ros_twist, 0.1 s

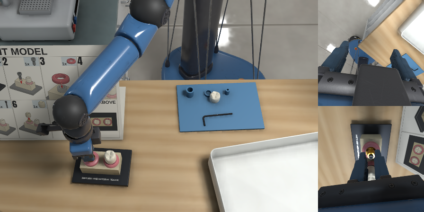R 312 -747 103, 0 0 -100, -89 46 0, 19. L 638 -2 267, 0 0 -100, 0 -100 0, 94. Base. Camera 758 -809 1039, -42 28 -86, 56 83 -1

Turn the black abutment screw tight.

right_twist: {linear: {x: 0.000, y: 0.000, z: 0.005}, angular: {x: 0.00, y: 0.00, z: -0.03}}
right_gripper: {position: 0.000}
left_twist: {linear: {x: 0.000, y: 0.000, z: 0.000}, angular: {x: 0.00, y: 0.00, z: 0.00}}
left_gripper: {position: 0.094}
cmd_vel: {linear: {x: 0.000, y: 0.000}, angular: {z: 0.00}}
